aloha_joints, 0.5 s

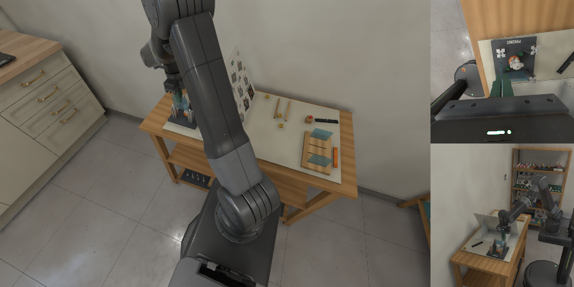R joints -54 44 77 0 58 -35, 435 405 165, 0 0 -100, 100 -2 0, 3. Torso joints 498. Base. Camera -102 28 728, 53 20 -82, 35 -94 0
[-0.940, 0.776, 1.344, 0.003, 1.020, -0.608, 0.03, 0.498, 0.000, 0.000, 0.000]

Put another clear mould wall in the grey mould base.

[-0.941, 0.789, 1.350, 0.003, 1.000, -0.608, 0.00, 0.498, 0.000, 0.000, 0.000]
